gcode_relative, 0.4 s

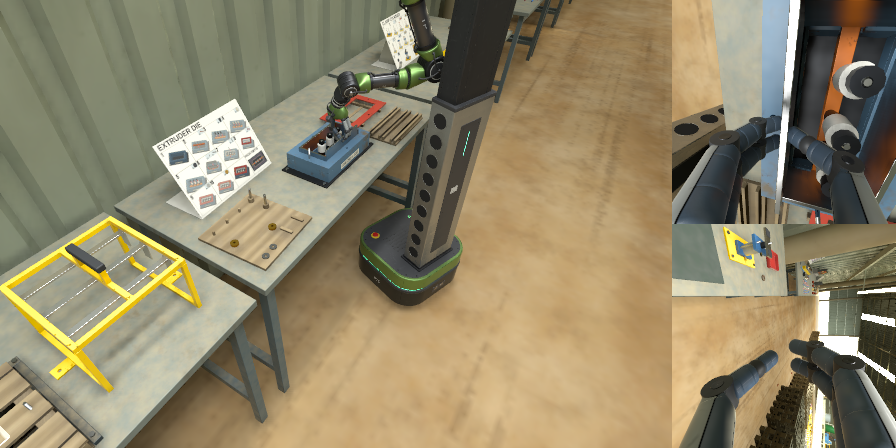R 262 -662 1246, 35 -87 -34, 13 -32 94, 12, tips 0 -15 146, 12 14 147, -12 14 146. L 166 380 971, -19 -8 -98, 92 32 -21, 2, tips 0 11 144, 12 -8 146, -12 -8 146. Base. Camera -980 1297 1846, 58 -45 -68, -61 -79 1

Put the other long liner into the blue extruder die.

T2 G91 G1 X-0.7 Y-0.5 Z-10.0 A0.0 B0.0 C0.0 S0.0
